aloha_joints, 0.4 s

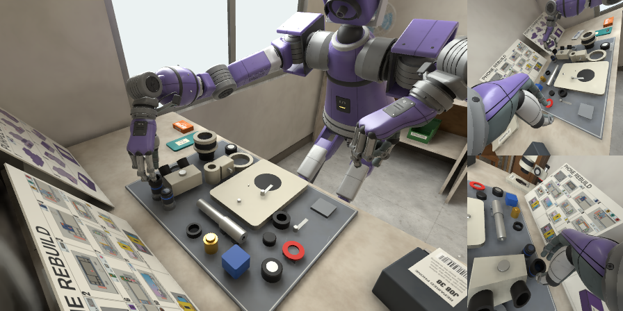R joints 100 24 -37 50 66 -76 -35, 704 -192 98, -1 0 -100, 71 71 -1, 37, tips 15 22 124, 24 73 126, 6 74 125, -10 40 66. L joints 93 76 -39 124 94 -76 6, 446 240 216, 0 0 -100, -76 65 0, 12, tips 15 -28 125, 15 -66 126, 7 -44 74, -10 -40 66. Torso joints 341. Base. Camera 932 361 514, -58 -60 -55, -72 69 -1
[1.626, 1.329, -0.683, 2.168, 1.632, -1.319, 0.102, 0.12, 0.015, -0.028, 0.125, 0.015, -0.066, 0.126, 0.007, -0.044, 0.074, -0.010, -0.040, 0.066, 1.745, 0.419, -0.645, 0.877, 1.150, -1.320, -0.610, 0.38, 0.015, 0.022, 0.124, 0.024, 0.073, 0.126, 0.006, 0.074, 0.125, -0.010, 0.040, 0.066, 0.341, 0.000, 0.000, 0.000]

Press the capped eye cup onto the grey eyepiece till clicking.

[1.625, 1.329, -0.683, 2.168, 1.632, -1.319, 0.102, 0.12, 0.016, -0.028, 0.125, 0.015, -0.066, 0.126, 0.007, -0.044, 0.073, -0.010, -0.040, 0.066, 1.748, 0.418, -0.645, 0.876, 1.149, -1.321, -0.609, 0.30, 0.015, 0.026, 0.124, 0.024, 0.068, 0.125, 0.006, 0.070, 0.124, -0.010, 0.040, 0.066, 0.341, 0.000, 0.000, 0.000]
